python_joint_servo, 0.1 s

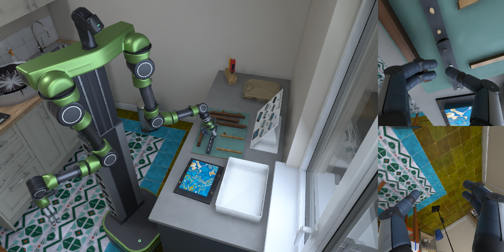R joints 100 -20 125 -20 -95 -100, 43 -495 196, 32 -13 -94, 95 0 32, 84, tips 0 -51 146, 12 50 147, -12 50 147. L joints 68 -1 86 39 -73 100, 286 563 70, -1 3 -100, 100 -6 -1, 14, tips 0 16 129, 12 -14 131, -12 -15 131. Torso joints 799. Base. Camera 1065 -599 1443, -47 57 -67, 79 61 -3
right.servo_j([1.739, -0.344, 2.181, -0.351, -1.659, -1.742])
right.gripper.move(0.084)
right.move_thumb(0.000, -0.051, 0.146)
right.move_index(0.012, 0.050, 0.147)
right.move_middle(-0.012, 0.050, 0.147)
left.servo_j([1.187, -0.023, 1.496, 0.673, -1.269, 1.749])
left.gripper.move(0.014)
left.move_thumb(0.000, 0.016, 0.129)
left.move_index(0.012, -0.014, 0.131)
left.move_middle(-0.012, -0.015, 0.131)
torso.move(0.799)
base.move(0.000, 0.000, 0.000)

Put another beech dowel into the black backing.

right.move_index(0.012, 0.051, 0.147)
left.servo_j([1.252, 0.114, 1.298, 0.681, -1.178, 1.794])
left.move_thumb(0.000, 0.015, 0.129)
